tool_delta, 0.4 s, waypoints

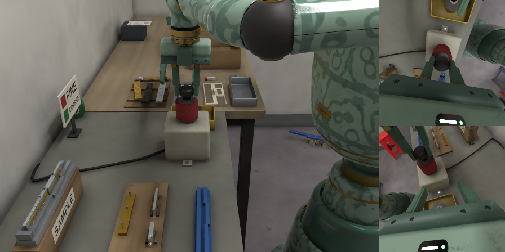R -37 378 925, -10 64 -76, -99 0 13, 76. L -12 359 812, 0 100 0, 100 0 -8, 34. Base. Camera 528, -1 49 87, 100 2 0

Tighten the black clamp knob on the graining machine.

R501500500500500500500 L497501503499500605466 B500500500
